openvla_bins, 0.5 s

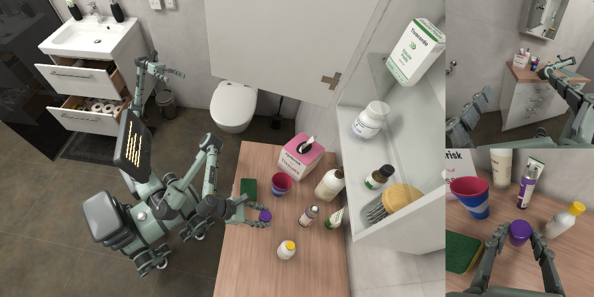R 153 253 831, 84 29 46, 4 82 -57, 45. L -235 -357 1139, 83 47 -29, -49 39 -78, 116. Camera 1860, -4 -57 -82

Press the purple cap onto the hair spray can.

179 88 72 127 123 122 80 128 128 128 128 128 128 255
